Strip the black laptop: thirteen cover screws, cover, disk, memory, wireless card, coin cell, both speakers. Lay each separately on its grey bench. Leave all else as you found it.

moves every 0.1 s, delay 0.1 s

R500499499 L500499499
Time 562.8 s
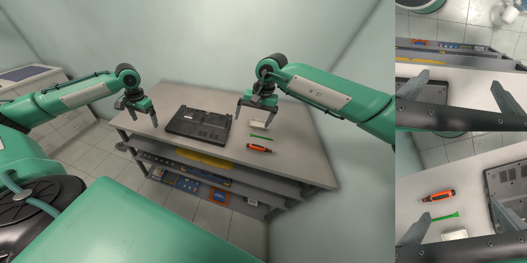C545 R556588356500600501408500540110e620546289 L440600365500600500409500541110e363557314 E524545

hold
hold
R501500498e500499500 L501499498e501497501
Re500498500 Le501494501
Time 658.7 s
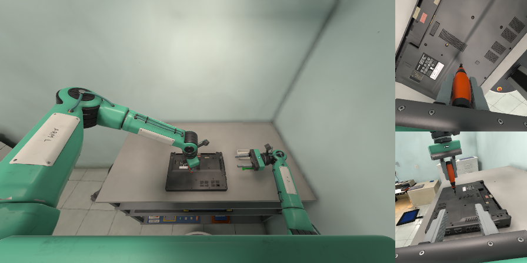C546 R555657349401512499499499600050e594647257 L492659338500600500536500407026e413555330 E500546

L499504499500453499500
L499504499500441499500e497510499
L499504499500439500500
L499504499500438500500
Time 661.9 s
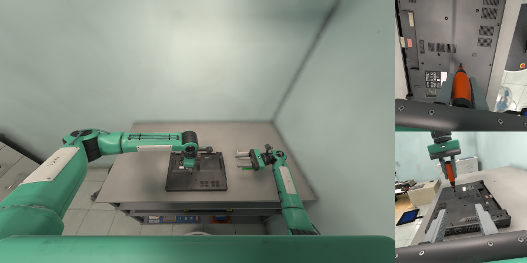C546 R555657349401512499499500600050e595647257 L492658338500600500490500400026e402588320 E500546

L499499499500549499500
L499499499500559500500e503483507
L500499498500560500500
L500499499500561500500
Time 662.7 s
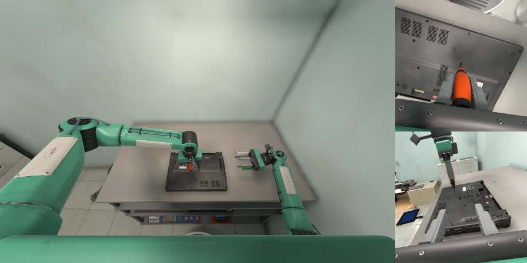C546 R555657349401512499499499600050e595647257 L492658338500600499401500511026e404576324 E500546

L499499500500560500500
L500499499500560500500
L500499499500560500500e505488504
L499499499500560500500
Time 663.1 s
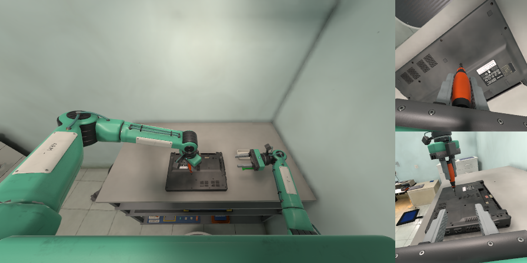C546 R555657349401512499499500600050e595647257 L492658338500600499447501585026e405570326 E500546

L499499499500559500500e503489503
L499499499500560500500
L500498500500560500500e505490503
L500499499500560500500e505489503
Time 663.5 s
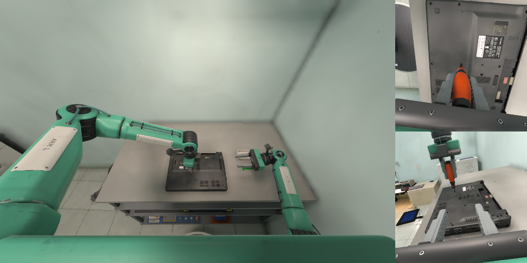C546 R555657349401512499499500600050e595647257 L492658338500600499533501594026e407566328 E500546

L500499499500560499500
L500500499500560499500e504491502
L499499499501560500500
L499499499501560500500
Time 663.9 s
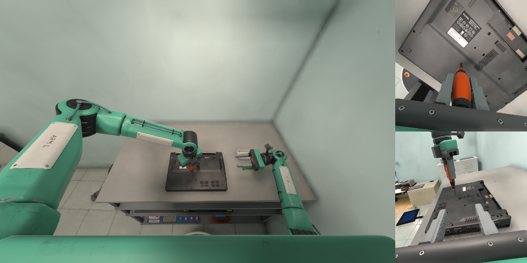C546 R555657349401512499499499600050e595647257 L492659338500600500594500534026e409562329 E500546

L500499499500561500500e505492502
L500499499500560500500
L500499499500560500500e505492502
L499499498500560500500
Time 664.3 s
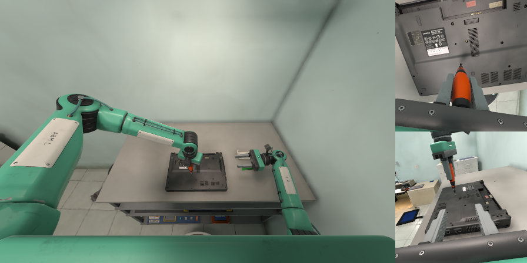C546 R555657349401512499499499600050e594647257 L492659338500600500585500448026e411558329 E500546

L499499499500556500500e506493502
Re499499502 L500502499500535500500
L499505499500509500500
L499504499500478500500
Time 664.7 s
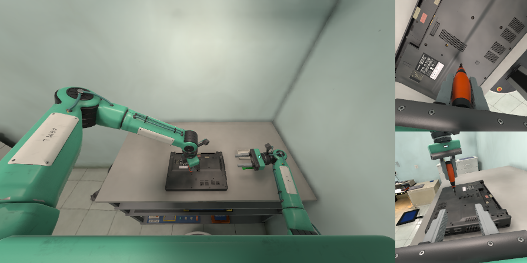C546 R555656349401512499499500600050e594647257 L492659338500600500537500407026e413555330 E500546

L499504499500453499500
L499504499500441499500
L499504499500439500500e494512498
L499504499500439500500e498510499
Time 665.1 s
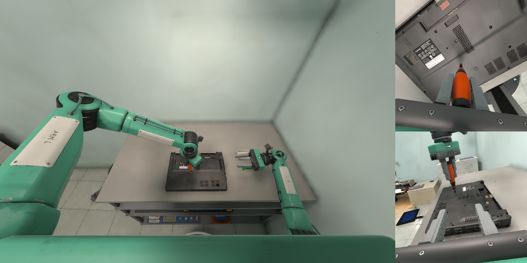C546 R555657349401512499499499600050e594647258 L492659338500600500586500449026e411559330 E500546

L499504499500438500500e495511498
L499504499500438500500e496514498
L498504499500438499500e495515497
L498504499500438499500e495514497
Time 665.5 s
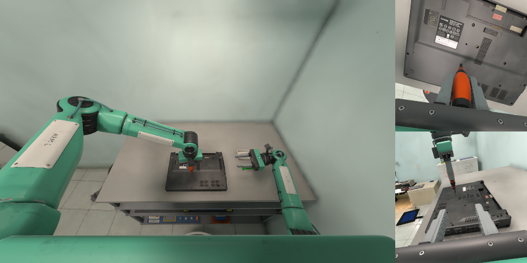C546 R555656349401512499499499600050e594647258 L492658338499600500593501536026e409563329 E500546

L499504499500438499500e496514497
L499504499500439500500e496515497
L499504498500438500500e495517496
L499504498500438499500e495515496
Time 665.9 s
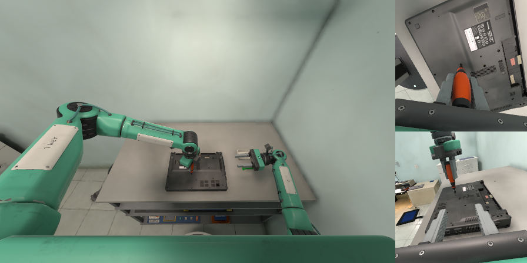C546 R555657349401512499499499600050e594647258 L492659338500600500530500595026e407568328 E500546

L499504499500439499500e495515496
L499504499499438499500e497516496
L499504499500438499500
L499504498500438500500
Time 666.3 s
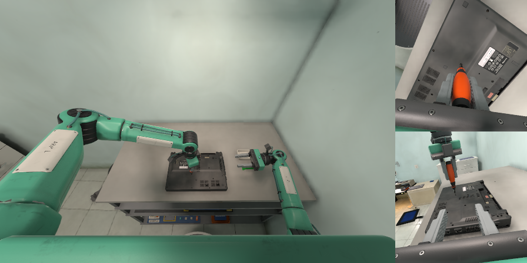C546 R555657349401512499499499600050e594647258 L492659338500600500444500583026e405573326 E500546

L500504499500438500500e497517495
L499504499500439499500e497516495
L499504499500438499500e496517494
L499504499500438499500e496519493
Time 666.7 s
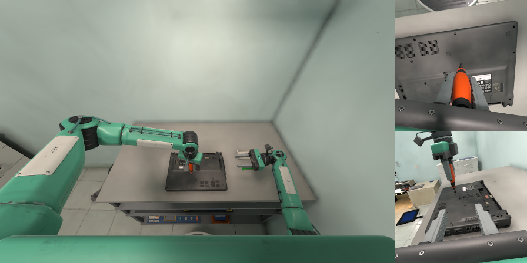C546 R555657349401512499499499600050e594647258 L492659338500600500400500509026e403579324 E500546

L499504499500439499500e497519493
L499504499500438500500e497519493
L500504499500438500500e499519493
L500504499500439500500e500519493
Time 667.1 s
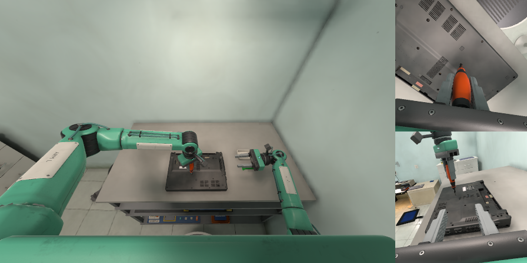C546 R555657349401512499499499600050e594647258 L492659338500600500431500427026e402585322 E500546

L499503499500443500500e498517493
L499501499501463499500
L499498499501485499500
L499497499500496500500
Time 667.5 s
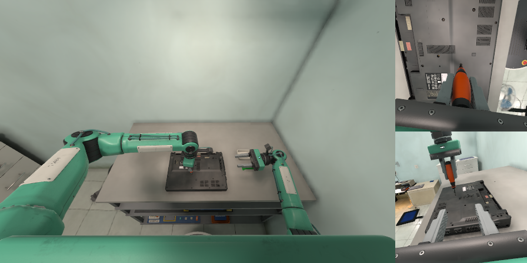C546 R555657349401512499499500600050e594647257 L492658338500600500489500401026e402590320 E500546

hold
hold
hold
L499499499500525500500
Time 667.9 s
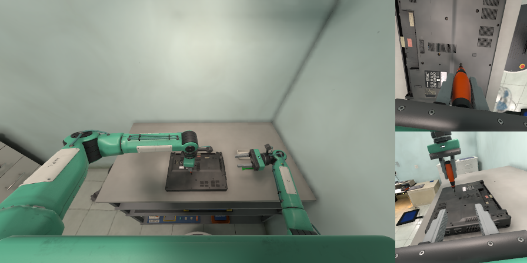C546 R555657349401512499499500600050e594647257 L492658338500600500491500400026e402589320 E500546

L499499499500550500500e501488505
L500499499500560500500
L500499499500559500500e502483507
L499499499500559500500
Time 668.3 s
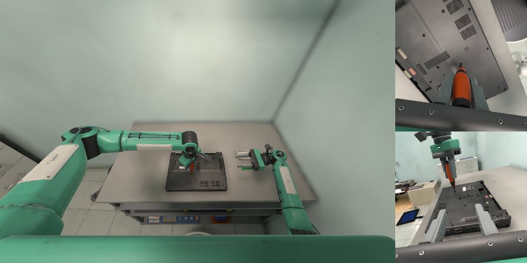C546 R555657349401512499499500600050e594647257 L492658338500600500422500438026e402584322 E500546

L499499499500561500500e502484506
L499499499500560500500
L500499499500559500500e504486505
L500499499500560500500
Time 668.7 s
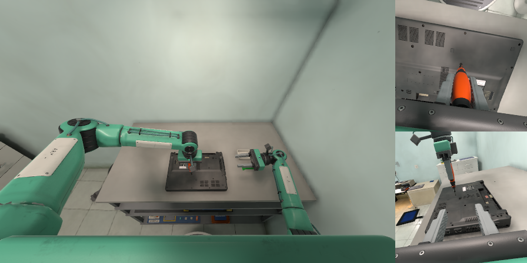C546 R555656349401512499499500600050e594647257 L492658338500600500402500522026e403577324 E500546

L499499499500561500500e505485505
L499499499500559500500
L499498499500560500500
L499499499500560500500e506489504
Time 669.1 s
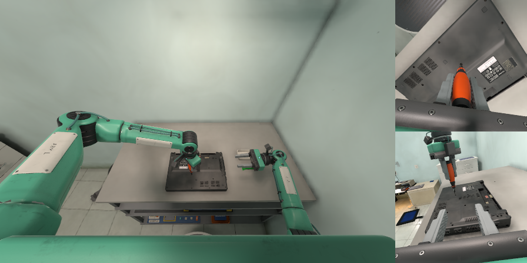C546 R555657349401512499499499600050e594647257 L492658338500600500457500590026e405572326 E500546

L499499500500560500500
L500499500500560500500
L500499499500561500500e505490503
L500499499501560500500
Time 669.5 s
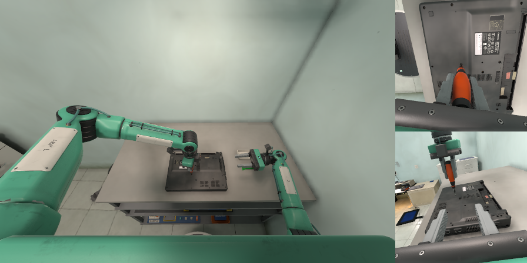C546 R555657349401512499499500600050e594647257 L492658338500600499543501590026e407567327 E500546

L499499499500560500500e505489503
L499499499500560500500
L500499499500560500500e506489503
L500499499500560500500
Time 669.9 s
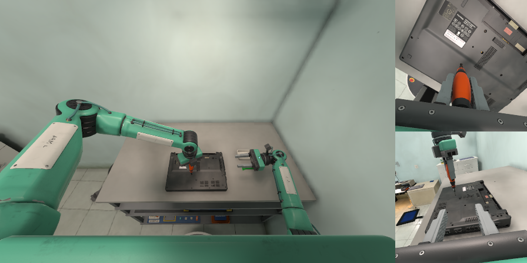C546 R555657349401512499499500600050e594647257 L492658338500600500597500523026e409562328 E500546

L500498499500560500500
L499499499500561499500e505491502
L499499499500561499500
L500499499500560500500
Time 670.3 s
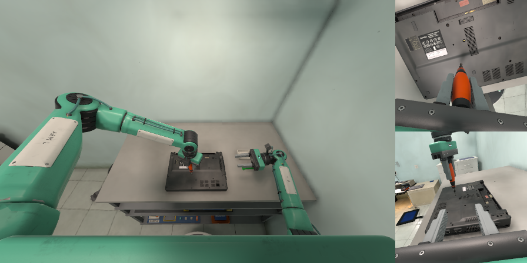C546 R555656349401512499499500600050e594647257 L492657338500600500578500438026e410557329 E500546

L499499499500555500500e504495501
L499503499500535500500
L500505499500509500500
L499505498500478500500
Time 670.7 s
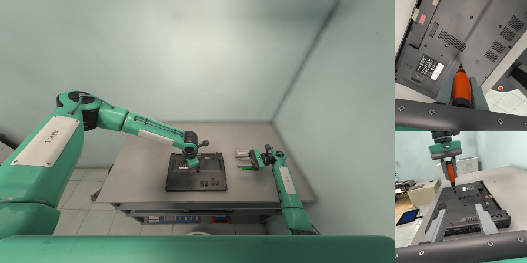C546 R555657349401512499499499600050e594647258 L492659338499600500538500407026e412558330 E500546

L499504499500453499500e498509499
L499504499500441499500
L499504499500438500500
L499504499500438500500
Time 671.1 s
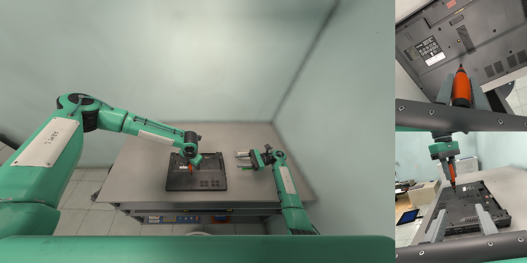C546 R555657349401512499499499600050e594647258 L492659338500600500592500460026e410560329 E500546

L499504499500439499500e496511498
L499504498500438499500
L499504498500438500500
L499504499500438500500
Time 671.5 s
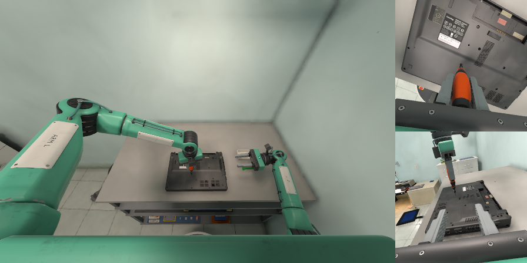C546 R555657349401512499499499600050e594647258 L492659338500600500589501546026e408564329 E500546

L499504499500438499500e496513497
L499504499500439499500
L499504499500438499500
L499504499500438500500
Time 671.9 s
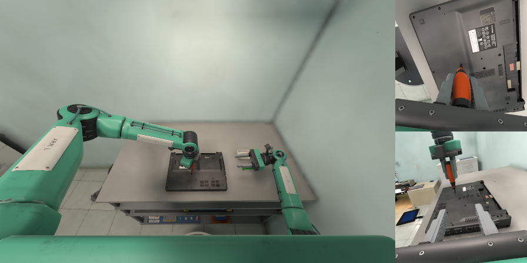C546 R555657349401512499499499600050e594647258 L492659338500600499519501598026e406569327 E500546

L499504499500438500500e496515496
L499504499500438499500e496513496
L499504499501438499500
L499504499501438500500
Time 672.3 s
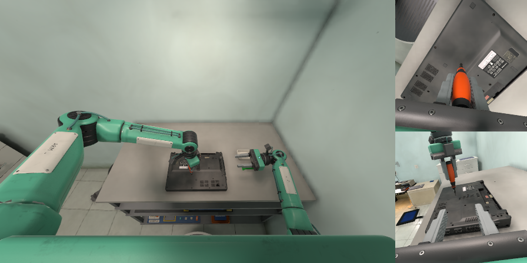C546 R555657349401512499499499600050e594647258 L492659338500600500436500576026e404574326 E500546

L500504499500438500500e497517495
L499504499500438499500e497515495
L499504499500439499500
L499504499500438499500
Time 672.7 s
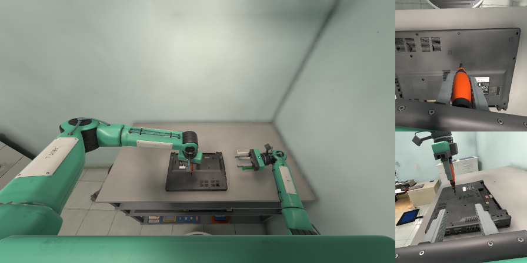C546 R555657349401512499499499600050e594647258 L492658338500600500400500498026e403580324 E500546

L499504499500438500500
L499504499500438500500e499518493
L499504499500438500500e499516494
L499504499500438500500e499518493
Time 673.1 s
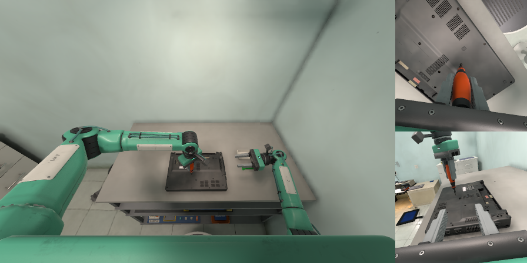C546 R555657349401512499499499600050e594647258 L492659338500600500440500420026e402587321 E500546

L499503499500443500500e499518492
L499501499500463500500
L499498499
L499497499
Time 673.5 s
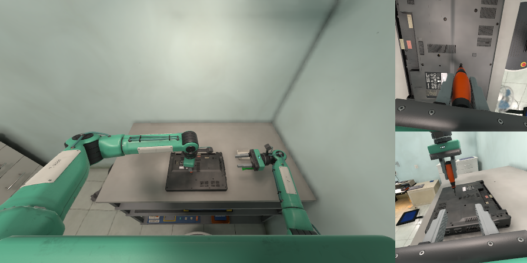C546 R555657349401512499499500600050e594647257 L492659338500600500489500401026e402592319 E500546

hold
hold
hold
L499499498501524500500
L499499498501549499500e500486506
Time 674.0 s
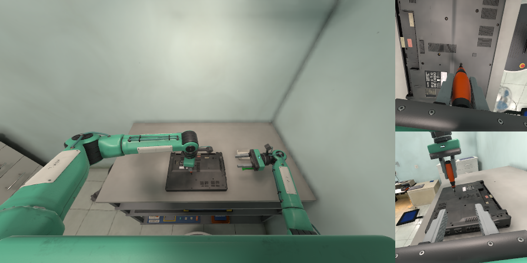C546 R555657349401512499499499600050e594647257 L492658338500600500486500401026e402591319 E500546

L499499499500559500500
L499499499499560500500
L500499499500560500500e503483507
L500499499500560500500
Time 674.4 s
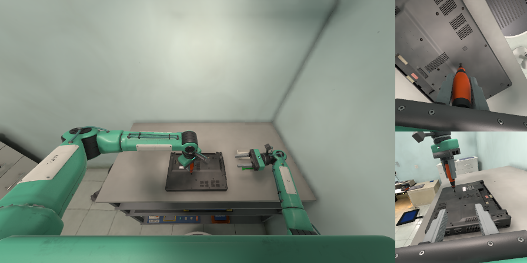C546 R555657349401512499499500600050e594647257 L492658338500600500415500447026e402583322 E500546

L500498499500560500500
L499499499500560500500e503486505
L499499499500560500500
L499499499500560500500e504485505
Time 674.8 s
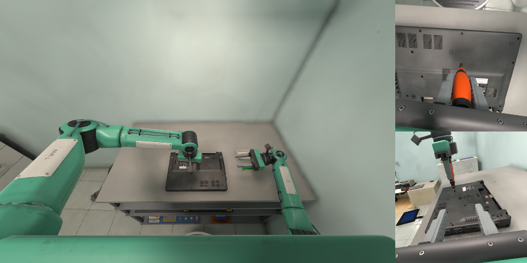C546 R555657349401512499499499600050e594647257 L492658338500600500406500533026e403577324 E500546

L499499499500560500500
L499499500500560500500
L499499499500560500500e504488504
L500499500500560500500
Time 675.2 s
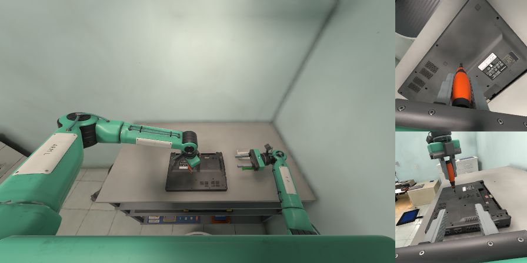C546 R555657349401512499499499600050e594647257 L492658338500600499467501595026e405572326 E500546

L500499499500560500500e506489504
L500499499500560500500
L499499499501560500500e504489503
L499499499501560500500
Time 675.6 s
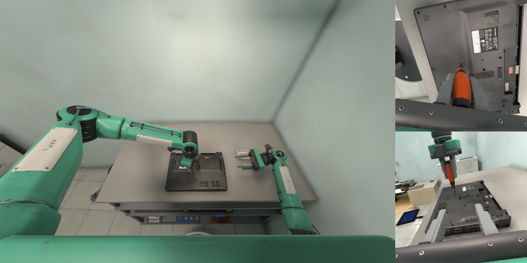C546 R555657349401512499499500600050e594647257 L492658338500600499553501585026e407567327 E500546

L500499499500559500500e505489503
L500498499500560500500
L500499499500560500500
L499499499500560500500e504491502
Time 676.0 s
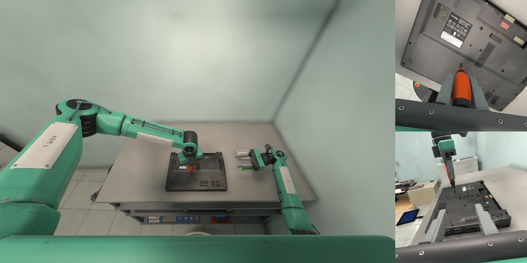C546 R555657349401512499499500600050e594647257 L492658338500600500599500511026e409562328 E500546

L499499499500560500500
L500499499500560500500e505492502
L499499499500560500500
L500499499500555500500e505491502
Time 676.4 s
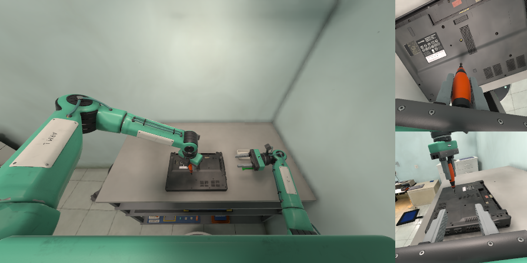C546 R555657349401512499499500600050e594647257 L492658338500600500571500430026e410558329 E500546

L500503498500536500500
L500505499500509500500
L499504499500477499500
L499504499500453499500
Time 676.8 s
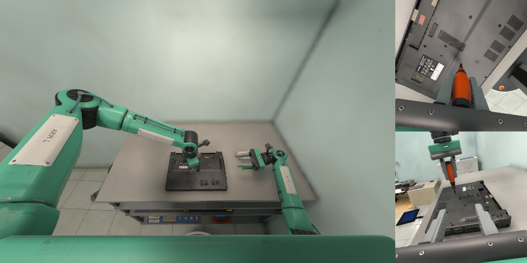C546 R555656349401512499499499600050e594647258 L492658338499600500542500409026e411557330 E500546

L499504499500442499500e495511498
L499504499499438500500e496512498
L499504499499437500500e497513498
L499504499500439500500e496513498
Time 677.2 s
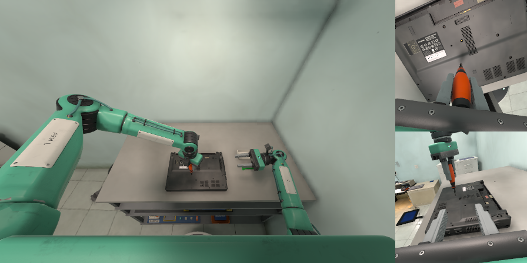C546 R555657349401512499499499600050e594647258 L492659338500600500596500470026e410562329 E500546

L498504498500439499500e495514497
L498504498500438499500
L499504498500437499500
L499504499499438500500e497515497
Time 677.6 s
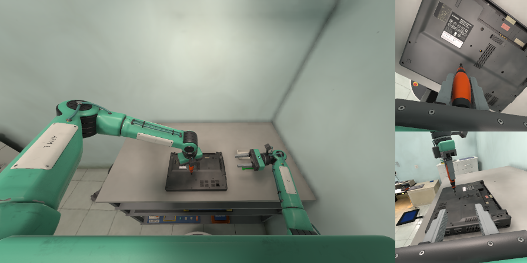C546 R555657349401512499499499600050e594647258 L492659338500600500583500556026e407566328 E500546

L499504499499438500500e497514497
L499504498500438499500e496515496
L499504498500438499500e496515496
L499504499500439499500
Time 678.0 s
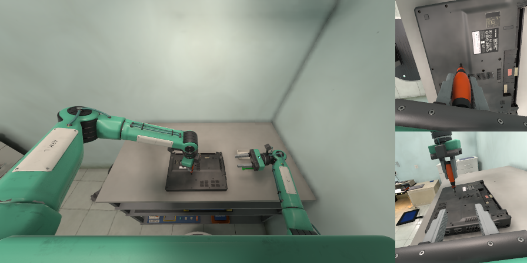C546 R555657349401512499499499600050e594647258 L492659338500600500508500600026e405571327 E500546

L500504499500438499500
L500504499500438499500
L499504499500437499500e496518494
L499504499500438499500e495516494
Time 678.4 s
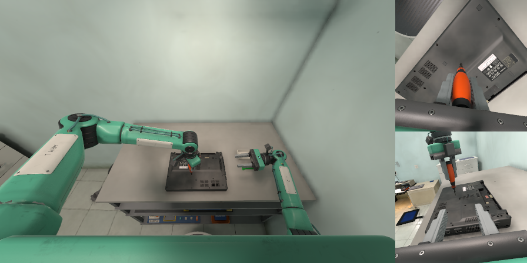C546 R555657349401512499499499600050e594647258 L492658338500600500428500569026e404577325 E500546

L499504499500438499500e497517494
L499504499500438500500e497518494
L499504499500438500500e498519493
L499504499500439500500e498519493
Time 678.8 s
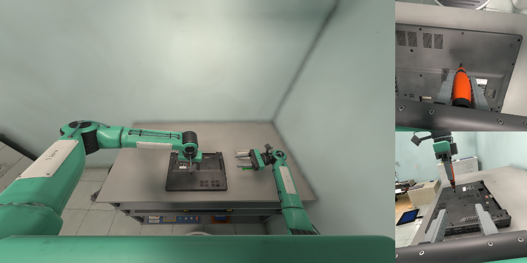C546 R555657349401512499499499600050e594647258 L492658338500600500401500486026e403583322 E500546

L499504499500439499500e497519492
L499504499500439500500e498519492
L499504499500439500500e499521491
L499504499500443500500e500519492
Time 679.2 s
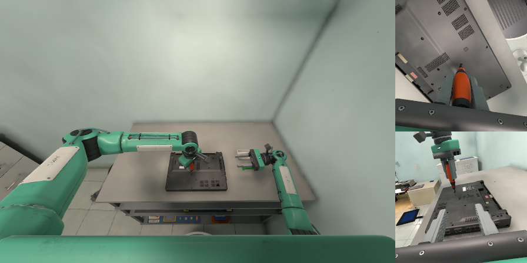C546 R555657349401512499499499600050e594647258 L492658338500600500449500414026e402591319 E500546

L499502499500462500500
L499500499
hold
L499499498
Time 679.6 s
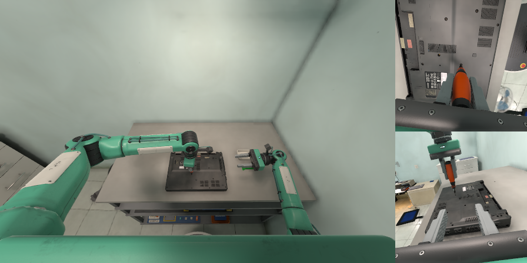C546 R555657349401512499499500600050e594647257 L492658338500600500490500401026e402593318 E500546

L499495498
L499491499
L499489500
L499490499
